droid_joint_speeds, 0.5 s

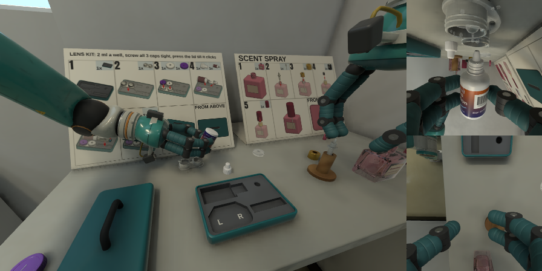R joints 102 100 -87 142 96 -75 60, 313 -289 131, -1 0 -100, 100 6 -1, 32, tips 0 -25 145, 12 24 147, -12 24 147. L joints 108 35 -127 83 -127 -46 121, 467 -95 66, -13 -95 -27, 99 -14 0, 26, tips 0 22 145, 12 -21 146, -12 -21 146. Torso joints 445. Base. Head -14 26. Camera 194 -23 216, 87 -22 -44, -25 -97 0

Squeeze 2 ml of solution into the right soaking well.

[0.00, 0.00, 0.00, 0.00, 0.00, 0.00, 0.00, 0.74, 0.000, 0.000, 0.000, 0.000, 0.000, 0.000, 0.000, 0.000, 0.000, 0.00, 0.00, 0.00, 0.00, 0.00, 0.00, 0.00, 0.91, 0.000, 0.000, 0.000, 0.000, 0.000, 0.000, 0.000, 0.000, 0.000, 0.000, 0.000, 0.000, 0.000, 0.00, 0.00]
